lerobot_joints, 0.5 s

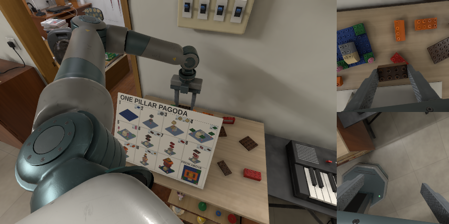R joints 102 62 -85 133 -75 98 -108, 432 -293 1105, 0 0 -100, 0 -100 0, 128. L joints 103 72 -118 109 -91 74 -109, 513 472 930, 0 0 -100, 57 -82 0, 62. Torso joints 746. Base. Head 52 45. Camera 104 65 1474, 43 56 -71, 79 -61 0
{"right_j1.pos": 101.7, "right_j2.pos": 61.6, "right_j3.pos": -84.6, "right_j4.pos": 132.6, "right_j5.pos": -75.2, "right_j6.pos": 97.6, "right_j7.pos": -107.7, "right_grip.pos": 100, "left_j1.pos": 103.3, "left_j2.pos": 72.0, "left_j3.pos": -118.1, "left_j4.pos": 109.3, "left_j5.pos": -91.2, "left_j6.pos": 73.9, "left_j7.pos": -108.6, "left_grip.pos": 49, "t1.pos": 746.4, "forward.pos": 0.0, "left.pos": 0.0, "turn_left.pos": 0.0, "pan.pos": 52.5, "tilt.pos": 44.9}

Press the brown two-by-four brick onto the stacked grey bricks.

{"right_j1.pos": 101.7, "right_j2.pos": 61.6, "right_j3.pos": -84.7, "right_j4.pos": 132.5, "right_j5.pos": -75.3, "right_j6.pos": 97.5, "right_j7.pos": -107.8, "right_grip.pos": 100, "left_j1.pos": 100.0, "left_j2.pos": 81.0, "left_j3.pos": -117.4, "left_j4.pos": 96.8, "left_j5.pos": -90.7, "left_j6.pos": 72.3, "left_j7.pos": -123.1, "left_grip.pos": 41, "t1.pos": 746.2, "forward.pos": 0.0, "left.pos": 0.0, "turn_left.pos": 0.0, "pan.pos": 52.4, "tilt.pos": 44.9}
